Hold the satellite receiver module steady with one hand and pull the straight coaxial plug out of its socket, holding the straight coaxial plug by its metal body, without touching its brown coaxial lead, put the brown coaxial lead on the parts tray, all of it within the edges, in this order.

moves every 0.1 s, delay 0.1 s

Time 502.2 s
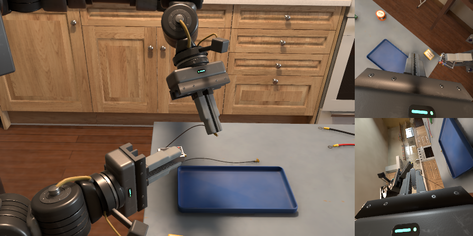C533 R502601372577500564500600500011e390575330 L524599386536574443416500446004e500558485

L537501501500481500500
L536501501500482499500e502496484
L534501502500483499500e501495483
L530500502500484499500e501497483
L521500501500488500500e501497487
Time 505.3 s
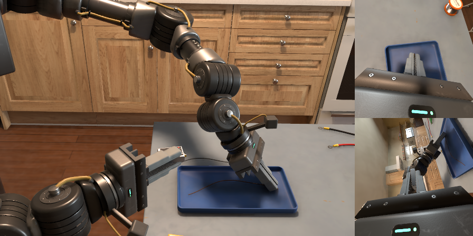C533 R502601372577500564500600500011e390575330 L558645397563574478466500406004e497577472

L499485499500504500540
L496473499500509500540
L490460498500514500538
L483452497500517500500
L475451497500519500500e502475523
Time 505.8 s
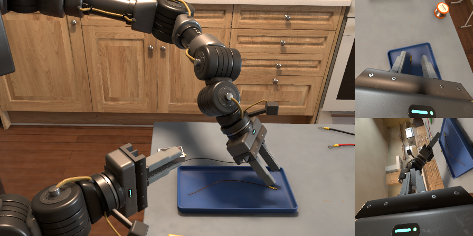C533 R502601372577500564500600500011e390575330 L555631396559574468452501412050e499569480

L467456496500520500500e501476523
L460461496500520501500
L456465495500519501500
L452469494500519501500
L449474492500520501500
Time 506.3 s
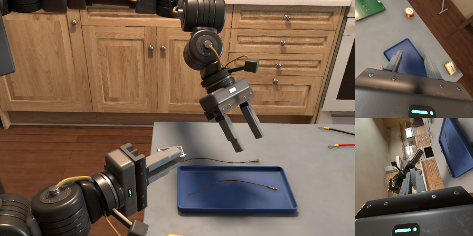C533 R502601372577500564500600500011e390575330 L535609394544574449424500435058e498559491

L446479490500520500500
L445482487500520500500
L445488483500520501500e502494495
L448492478500519501500e503496486
L461498473500517501500e503500478
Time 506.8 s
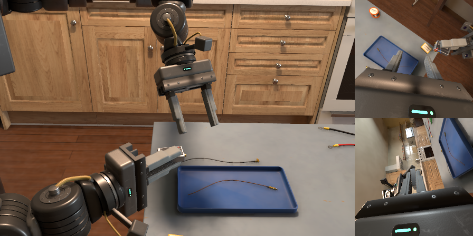C533 R502601372577500564500600500011e390575330 L507599388523574437406501466058e499556490

L475503469500515501500e503503473
L489505472500509501500
R500501500 L499504479500503500500
L502501487
L501500492
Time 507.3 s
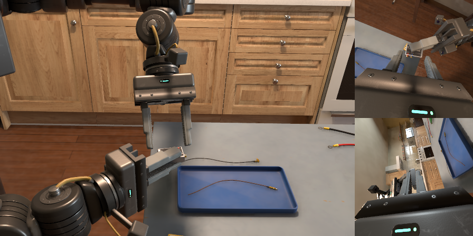C533 R502601372577500564500600500011e390575330 L498600374511574434401500483058e500557479

hold
L500500499
hold
hold
L499501500500500500460
L499502500500500500460
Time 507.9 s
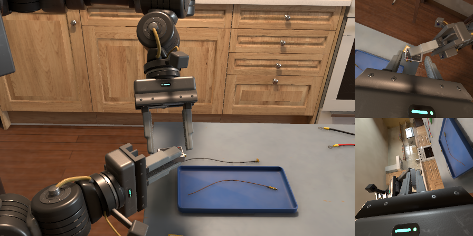C533 R502601372577500564500600500011e390575330 L498600373511574434401500483058e500558478

L500501500500500500460
L500500500500500500460
L500500500500500500490
L500499500500500500490
L500499500500500500490
hold
hold
L499500500
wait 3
R500500500500500500519
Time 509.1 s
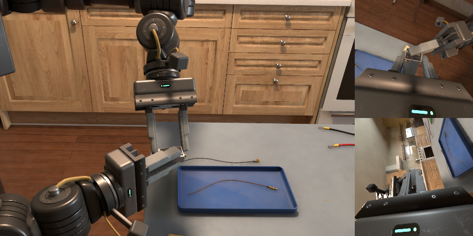C533 R502601372577500564500600500011e390575330 L498601373511574434401500483044e500558478

hold
hold
hold
R492499494
R480500484
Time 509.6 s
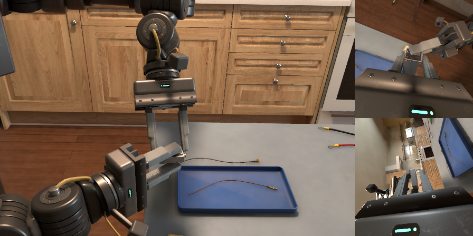C533 R502601372577500564500600500030e390575330 L498601373511574434401500483044e500558478

R470500474 L504500504500497500500
R465500471 L511501512500493500500
R469499475 L521503522500488500500
R479499484 L529505531500484500500
R489500491 L534506537500481500500
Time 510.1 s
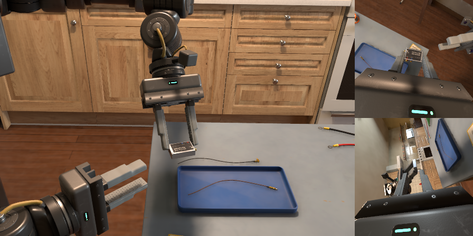C533 R486601358577500564500600500030e377569313 L507602381522574437406500467044e499558485

R496501497 L535506538500481500500
L534507537500481500500e495498525
L534508537500480500500e495497523
L533509537500480499500e494499518
L533510537501481500500e496500518
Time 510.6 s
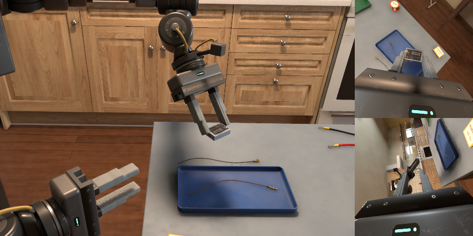C533 R485601357577500564500600500030e376569312 L526606402543574449424500435044e497558498

L533511537500481500500
L532512537500480500500
L532513537500480500500
L532514537501480500500
L531517537501481499500
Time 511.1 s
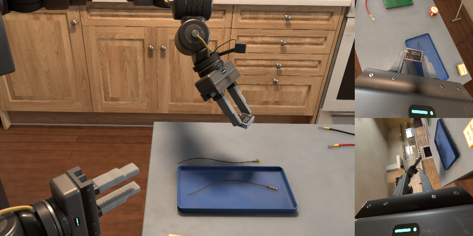C533 R485601357577500564500600500030e376569313 L543613422558575468453499412044e495559505

L529519536500481499500
L528522535500481500500
L527524534500480500500
L525528530500480500500e502508494
L522532527500481500500e503508491
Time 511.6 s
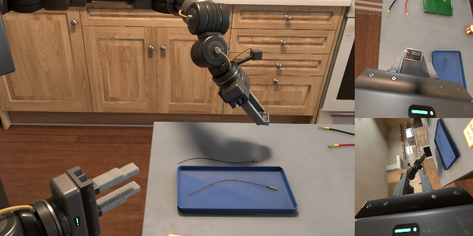C533 R485601357577500564500600500030e376569313 L557624439566575489484499401044e494563506

L518535523500482499500
L512536517501483499500
L506532511501486500500
L502524505500490500500
L500515501500494500500
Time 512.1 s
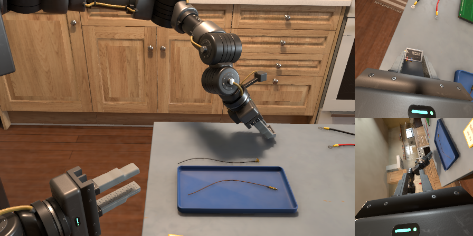C533 R485601357577500564500600500030e376569312 L565643449566574510516500401044e495571498

R499499500 L499508499
L499504499
hold
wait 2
L499501500500500501516
hold
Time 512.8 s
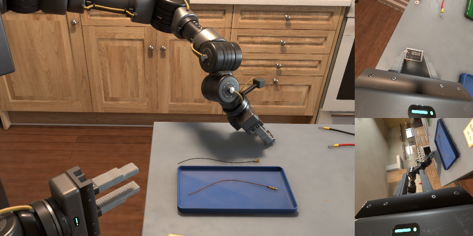C533 R485601357577500564500600500030e376569312 L565645449566574512518500402044e495572496

hold
L500501500
hold
hold
L500488500
L500467500
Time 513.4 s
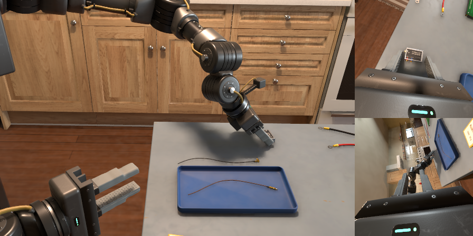C533 R485601357577500564500600500030e376569312 L565645449565575512518500402060e496571496

L500452500
L499448500e503479501
L500459500e503482500
L500480500e502489499
Le501497499
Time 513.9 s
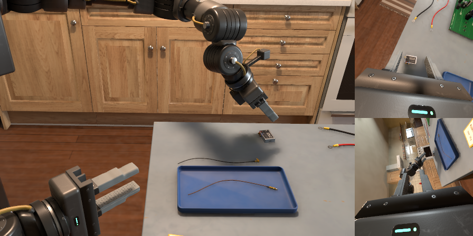C533 R484601357577500564500600500030e376569312 L565623449566574511517500402060e497563498

hold
hold
hold
hold
hold
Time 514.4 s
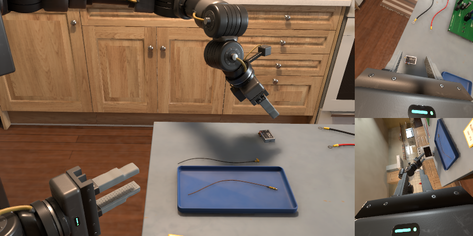C533 R485601357577500564500600500030e376569312 L565623449566575512518500402060e497563497

hold
hold
hold
hold
hold
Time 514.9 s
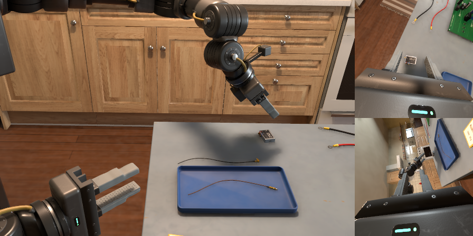C533 R485601357577500564500600500030e376569312 L565623449566575512518500402060e497563497

hold
hold
